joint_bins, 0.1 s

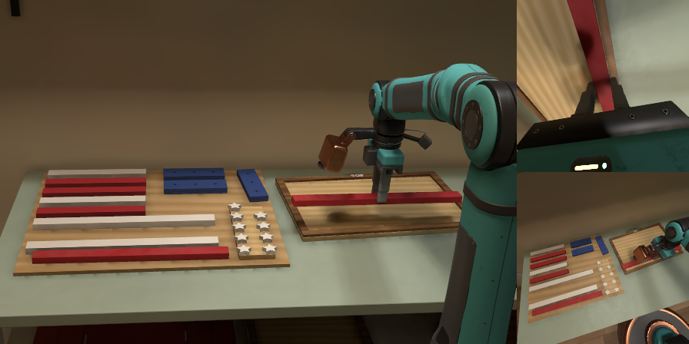R joints -16 -4 115 0 68 -94, 571 150 97, 1 0 -100, -94 -35 -1, 27. Camera -910 201 823, 89 14 -43, 17 -98 5

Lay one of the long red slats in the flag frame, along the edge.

131 129 130 128 125 125 45
